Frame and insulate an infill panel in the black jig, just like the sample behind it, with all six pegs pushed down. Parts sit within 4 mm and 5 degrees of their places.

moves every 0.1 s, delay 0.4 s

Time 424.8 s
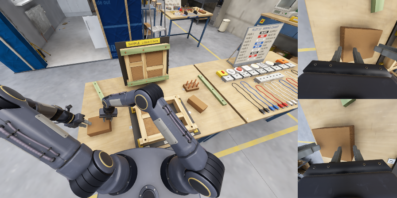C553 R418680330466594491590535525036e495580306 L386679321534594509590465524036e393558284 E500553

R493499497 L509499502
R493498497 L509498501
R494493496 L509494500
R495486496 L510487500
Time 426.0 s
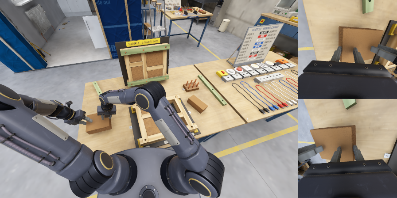C553 R420669331468594492591533525039e499572303 L392668323531595509591467525038e401549279 E500553

R549491509 L563492514
R549491509 L564491514
R549491509 L563491513
R550490510 L565491513501501497500
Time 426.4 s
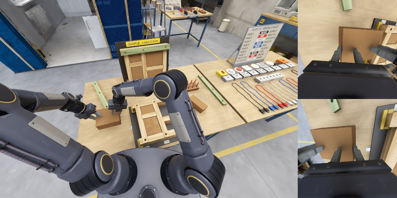C553 R443659336468594492591533525039e519559305 L415659328531595509591467525038e410543275 E500553

R549491510 L564492513
R549491509 L563492513
R549491509 L563491514
R550491510 L564491514
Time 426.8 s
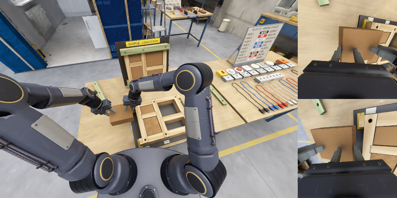C553 R466657341468594492591533525039e536554305 L438656334531595509591467525038e416541278 E500553

R549492510 L564491514
R550492510 L564491514
R549492509 L563491514
R549492510 L564490515
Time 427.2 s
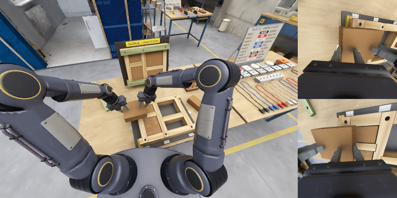C553 R489653347468594492591533525039e551551303 L461653339531595509591467525038e425541284 E500553

R549492510 L564490515
R548492510 L563491514
R548493510 L563492514
R547496510 L562494514
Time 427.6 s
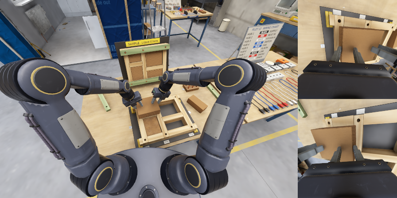C553 R512651352468594492591533525039e563551299 L484651344531595508591468525038e438542290 E500553

R541503508499500503500 L556501512
R532510506 L546508510
R517516502499500502500 L531514507
R501518499 L516516503
